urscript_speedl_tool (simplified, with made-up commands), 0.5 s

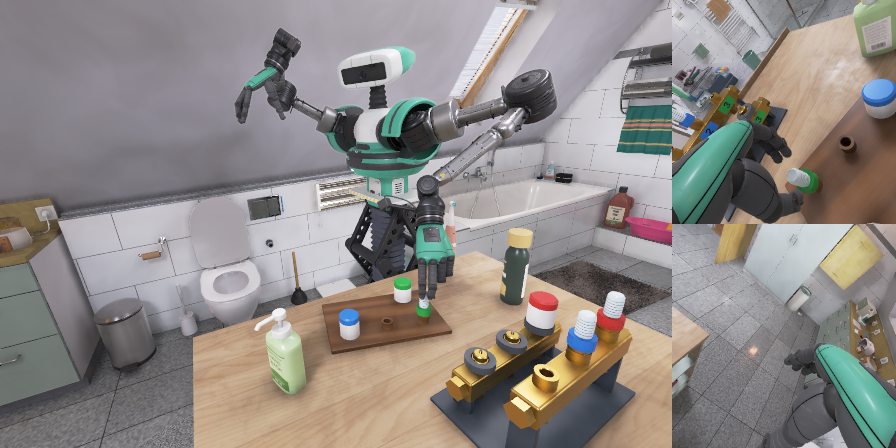R -212 -3 949, 0 100 0, -89 0 -46, 96, tips 15 -12 123, 21 106 124, 4 106 125, -13 107 122, -28 104 102. L 173 378 605, -1 100 0, 13 0 99, 42, tips 15 -19 124, 23 -75 125, 6 -75 125, -10 -40 66, -22 -39 59. Base. Camera 1393, -2 34 94, 100 7 0

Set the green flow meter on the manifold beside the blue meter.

right: speedl(in_tool([0.000, 0.000, 0.000, 0.00, 0.00, 0.00]), a=5)
right: rq_move(0)
right: set_thumb([0.000, 0.000, 0.000])
right: set_index([0.000, 0.000, 0.000])
right: set_middle([0.000, 0.000, 0.000])
right: set_ring([0.000, 0.000, 0.000])
right: set_little([0.000, 0.000, 0.000])
left: speedl(in_tool([-0.002, 0.001, 0.079, 0.00, 0.00, 0.00]), a=5)
left: rq_move(152)
left: set_thumb([0.000, -0.006, 0.000])
left: set_index([0.000, 0.004, 0.000])
left: set_middle([0.000, 0.004, 0.000])
left: set_ring([0.000, 0.000, 0.000])
left: set_little([0.000, 0.000, 0.000])
set_base([0.000, 0.000, 0.000])
